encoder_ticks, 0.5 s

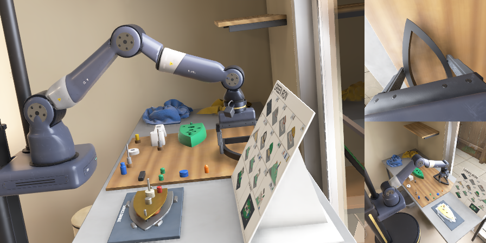R joints 6 64 47 0 70 84, 675 -68 840, 0 0 -100, -100 1 0, 102. Torso joints 467. Base. Camera 591 -1496 1269, -6 97 -22, 99 3 -12
2120,2774,2579,2050,2839,3006,102,467,0,0,2048

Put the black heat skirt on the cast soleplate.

2135,2686,2552,2050,2954,2991,91,467,0,0,2048
